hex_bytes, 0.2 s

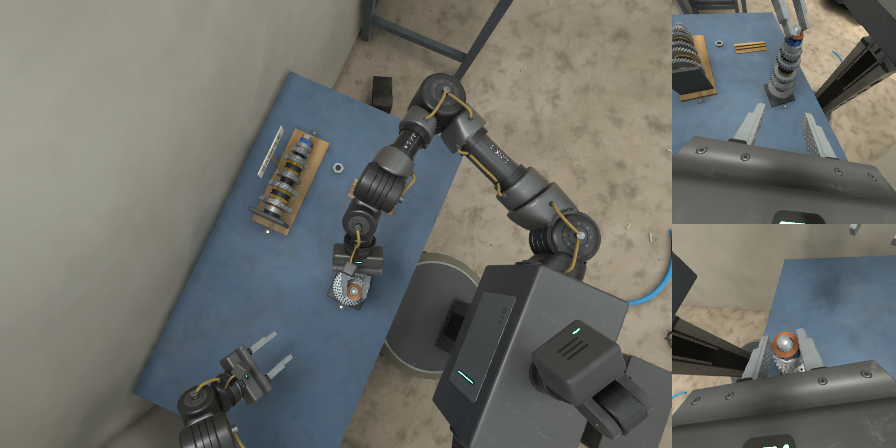R 43 954 -53, -5 64 -77, -100 0 7, 36. L -131 936 -181, 62 64 45, 59 0 -81, 52. Camera 1231, 0 99 11, 100 0 0

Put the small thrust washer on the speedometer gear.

7E87FE811800800800CC8800800800800800800875
